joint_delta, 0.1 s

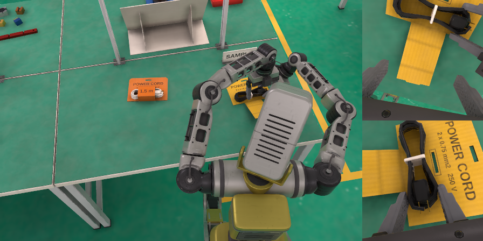R joints 86 30 -81 60 118 -85 -75, 547 -111 24, -15 56 -82, 97 25 0, 45. L joints 118 -8 -111 52 -45 91 -107, 462 -75 120, -14 -6 -99, 31 -95 1, 102. Torso joints 232. Base. Camera -357 203 1201, 53 5 -85, 2 -100 -4

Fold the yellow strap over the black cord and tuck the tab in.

R497501498501496503498490 L539567494661555374745508 B500500500
